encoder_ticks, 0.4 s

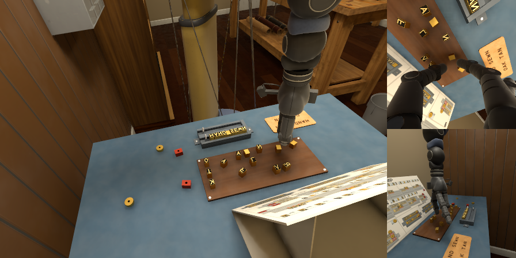R joints -7 102 -41 114 -37 -7 18, 394 -698 87, 6 2 -100, 3 100 3, 72, tips 0 -21 177, 15 20 178, -15 125 156. Torso joints 884. Base. Camera 353 -1179 528, -34 65 -68, 92 38 -10
1964,3204,1579,3341,1628,1974,2255,72,0,-21,177,15,20,178,-15,125,156,884,0,0,2048

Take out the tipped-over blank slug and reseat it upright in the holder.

1959,3170,1631,3328,1532,1962,2262,72,0,-22,177,15,20,178,-15,127,155,884,0,0,2048
